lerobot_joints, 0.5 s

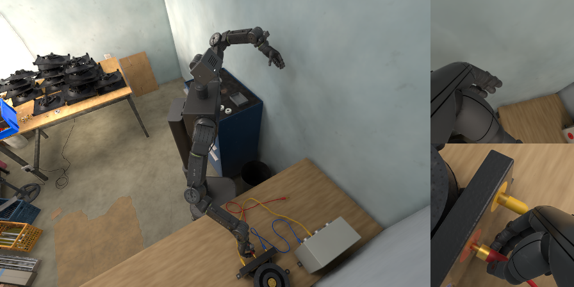R joints -18 35 24 78 26 -61 134, 324 -603 55, 68 -1 -73, -63 -51 -58, 10, tips 12 27 105, 20 49 105, 6 49 105, -9 36 47, -18 35 43. L joints -1 111 35 117 118 -58 97, 443 227 671, 20 -82 -54, -83 -43 35, 81, tips 13 10 103, 18 -89 104, 3 -89 105, -11 -90 102, -24 -88 86. Torso joints 921. Base. Camera 250 -856 1296, -12 63 -77, 99 9 -8
{"right_j1.pos": -17.8, "right_j2.pos": 35.0, "right_j3.pos": 24.4, "right_j4.pos": 78.2, "right_j5.pos": 26.1, "right_j6.pos": -61.3, "right_j7.pos": 133.9, "right_grip.pos": 12, "right_thumb_x.pos": 11.9, "right_thumb_y.pos": 26.6, "right_thumb_z.pos": 104.8, "right_index_x.pos": 20.2, "right_index_y.pos": 49.1, "right_index_z.pos": 105.3, "right_middle_x.pos": 6.2, "right_middle_y.pos": 49.1, "right_middle_z.pos": 105.4, "right_ring_x.pos": -8.6, "right_ring_y.pos": 35.8, "right_ring_z.pos": 46.8, "right_little_x.pos": -18.3, "right_little_y.pos": 35.1, "right_little_z.pos": 43.2, "left_j1.pos": -0.8, "left_j2.pos": 111.4, "left_j3.pos": 35.0, "left_j4.pos": 117.2, "left_j5.pos": 118.1, "left_j6.pos": -57.8, "left_j7.pos": 97.1, "left_grip.pos": 100, "left_thumb_x.pos": 12.7, "left_thumb_y.pos": 10.3, "left_thumb_z.pos": 103.3, "left_index_x.pos": 17.8, "left_index_y.pos": -89.0, "left_index_z.pos": 104.3, "left_middle_x.pos": 3.3, "left_middle_y.pos": -89.5, "left_middle_z.pos": 105.3, "left_ring_x.pos": -10.6, "left_ring_y.pos": -90.1, "left_ring_z.pos": 102.1, "left_little_x.pos": -23.6, "left_little_y.pos": -87.9, "left_little_z.pos": 85.7, "t1.pos": 921.0, "forward.pos": 0.0, "left.pos": 0.0, "turn_left.pos": 0.0}

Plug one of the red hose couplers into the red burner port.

{"right_j1.pos": -16.4, "right_j2.pos": 35.8, "right_j3.pos": 24.3, "right_j4.pos": 76.4, "right_j5.pos": 26.6, "right_j6.pos": -61.1, "right_j7.pos": 133.1, "right_grip.pos": 0, "right_thumb_x.pos": 18.5, "right_thumb_y.pos": 65.3, "right_thumb_z.pos": 82.9, "right_index_x.pos": 16.7, "right_index_y.pos": 29.6, "right_index_z.pos": 96.1, "right_middle_x.pos": 3.5, "right_middle_y.pos": 29.7, "right_middle_z.pos": 94.4, "right_ring_x.pos": -8.7, "right_ring_y.pos": 36.0, "right_ring_z.pos": 46.5, "right_little_x.pos": -18.0, "right_little_y.pos": 35.1, "right_little_z.pos": 43.2, "left_j1.pos": -0.9, "left_j2.pos": 111.5, "left_j3.pos": 35.0, "left_j4.pos": 117.2, "left_j5.pos": 118.1, "left_j6.pos": -57.7, "left_j7.pos": 97.2, "left_grip.pos": 100, "left_thumb_x.pos": 12.6, "left_thumb_y.pos": 10.3, "left_thumb_z.pos": 103.3, "left_index_x.pos": 17.8, "left_index_y.pos": -89.0, "left_index_z.pos": 104.3, "left_middle_x.pos": 3.3, "left_middle_y.pos": -89.5, "left_middle_z.pos": 105.3, "left_ring_x.pos": -10.6, "left_ring_y.pos": -90.1, "left_ring_z.pos": 102.1, "left_little_x.pos": -23.6, "left_little_y.pos": -87.9, "left_little_z.pos": 85.7, "t1.pos": 921.1, "forward.pos": 0.1, "left.pos": -0.1, "turn_left.pos": 0.0}
